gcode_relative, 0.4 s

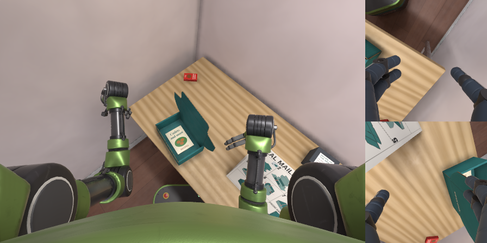R 339 -260 1022, 2 23 -97, -26 94 22, 117, tips 0 -67 146, 12 67 147, -12 66 147. L 523 327 972, 0 -1 -100, 35 94 -1, 77, tips 0 47 146, 12 -47 147, -12 -46 147. Base. Head 0 64. Camera 95 0 1747, 44 0 -90, 0 -100 0

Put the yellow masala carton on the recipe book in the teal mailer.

T1 G91 G1 X25.3 Y-102.7 Z-11.4 A-5.5 B1.4 C-11.7 S116.7
T2 G91 G1 X-0.1 Y-0.4 Z0.2 A0.0 B0.0 C0.0 S77.2
